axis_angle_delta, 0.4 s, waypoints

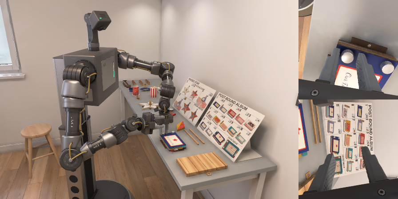R 462 -88 196, 72 68 -16, 5 18 98, 43. L 458 76 42, 0 0 -100, 85 53 0, 28. Base. Camera 586 -1193 731, -16 93 -34, 98 18 1

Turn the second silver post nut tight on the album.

right position: 0.0 0.0 0.0
left position: 0.0 0.0 0.0; rotation: -0.14 0.10 -0.99 0.1; gripper: 0.0
base: 0.0 0.0 0.0
